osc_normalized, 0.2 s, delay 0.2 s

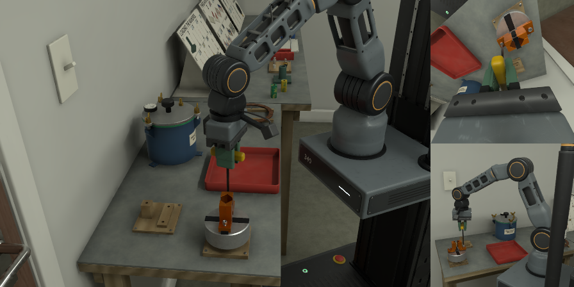R 488 110 201, 0 0 -100, 72 69 0, 15. Base. Camera 783 845 679, -30 -82 -48, -93 36 -4

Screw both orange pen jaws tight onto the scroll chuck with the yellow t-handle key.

[0.001, 0.001, -0.002, 0.000, 0.007, 0.704, 0.99, 0.000, 0.000, 0.000]
